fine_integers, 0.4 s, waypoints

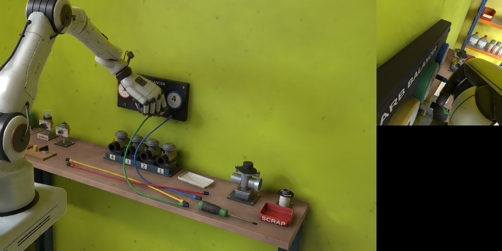R 756 -143 214, 34 -5 -94, -16 -99 0, 0, tips 25 53 155, 26 78 157, 9 64 89, -14 61 80, -31 59 73. Base. Camera -766 -673 724, 92 23 -32, 27 -96 7
75586,-14276,21424,30580,-2508,5352,0,2501,5347,15450,2624,7793,15677,942,6435,8876,-1435,6083,7971,-3098,5929,7261,0,0,0

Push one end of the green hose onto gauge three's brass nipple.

76536,-14423,21485,30570,-2533,5395,0,2733,7716,14137,3108,5486,14148,943,6438,8869,-1458,6108,7922,-3034,5923,7271,-5,3,1
